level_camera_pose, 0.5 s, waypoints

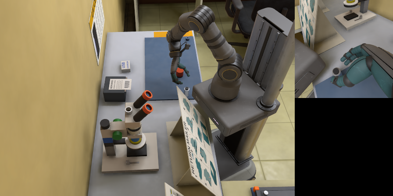R 156 1102 1054, 64 68 -36, -70 31 -65, 42, tips 13 12 104, 18 67 105, 3 67 105. Base. Camera 1225, -2 76 64, 100 3 0
R539775513564568464430531435042t500500500i500500500m500500500 B500500500

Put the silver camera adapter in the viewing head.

R538779514542571443418501442042
